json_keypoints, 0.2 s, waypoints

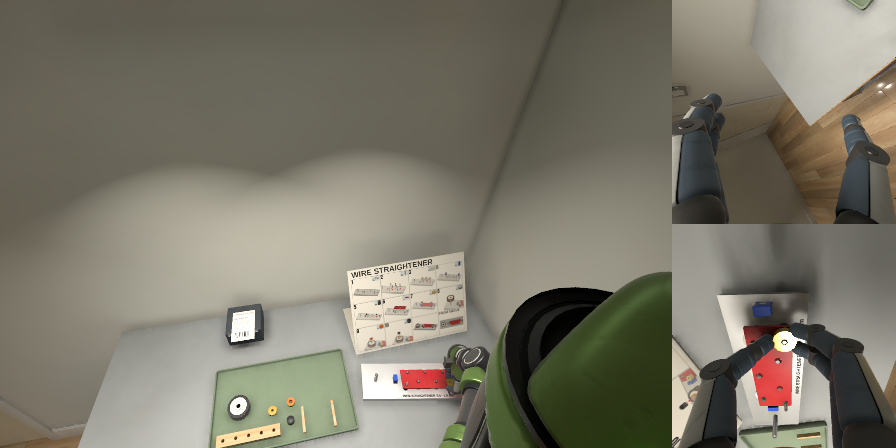R 304 -569 859, -1 2 -100, -90 44 1, 16, tips 0 -18 145, 12 14 147, -12 16 146. L 401 276 1104, 73 13 -67, -66 -12 -74, 126, tips 0 75 145, 12 -74 147, -12 -74 147. Base. Camera 105 -46 1838, 67 -39 -63, -51 -86 0
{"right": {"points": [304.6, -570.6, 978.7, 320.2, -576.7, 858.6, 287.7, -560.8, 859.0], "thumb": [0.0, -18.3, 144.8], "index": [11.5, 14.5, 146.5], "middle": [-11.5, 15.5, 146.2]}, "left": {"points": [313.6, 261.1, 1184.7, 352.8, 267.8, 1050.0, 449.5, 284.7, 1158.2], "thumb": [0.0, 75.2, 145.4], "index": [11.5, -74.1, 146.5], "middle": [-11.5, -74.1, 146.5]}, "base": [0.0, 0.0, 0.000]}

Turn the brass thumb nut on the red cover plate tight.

{"right": {"points": [305.7, -568.7, 979.8, 312.1, -577.0, 859.8, 298.2, -560.7, 859.9], "thumb": [0.0, -12.3, 142.8], "index": [11.5, 9.5, 144.5], "middle": [-11.5, 10.5, 144.3]}, "left": {"points": [313.5, 261.5, 1184.6, 352.7, 267.9, 1049.9, 449.4, 284.9, 1158.1]}, "base": [0.0, -0.1, 0.000]}
